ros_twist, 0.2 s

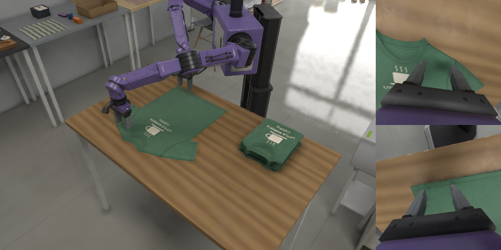R 313 28 47, 0 0 -100, -65 76 0, 60. L 640 304 47, 0 0 -100, 65 -76 0, 60. Base. Camera 462 1406 941, -9 -76 -65, -99 13 -2

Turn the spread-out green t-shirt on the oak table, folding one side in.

right_twist: {linear: {x: 0.000, y: 0.000, z: -0.006}, angular: {x: 0.00, y: 0.00, z: 0.00}}
right_gripper: {position: 0.060}
left_twist: {linear: {x: 0.000, y: 0.000, z: -0.006}, angular: {x: 0.00, y: 0.00, z: 0.00}}
left_gripper: {position: 0.060}
cmd_vel: {linear: {x: 0.000, y: 0.000}, angular: {z: 0.00}}
